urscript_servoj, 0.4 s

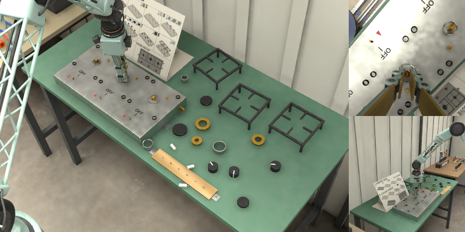R joints -22 47 95 0 39 77, 804 307 86, 0 0 -100, 82 58 0, 13. Torso joints 147. Camera 22 -810 1435, 43 46 -78, 67 -74 -6
servoj([-0.3787, 0.8209, 1.6500, -0.0045, 0.6728, 1.3391])
rq_move(236)
set_torso([0.147])

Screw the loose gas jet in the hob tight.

servoj([-0.3772, 0.8191, 1.6516, 0.0016, 0.6719, 2.0048])
rq_move(255)
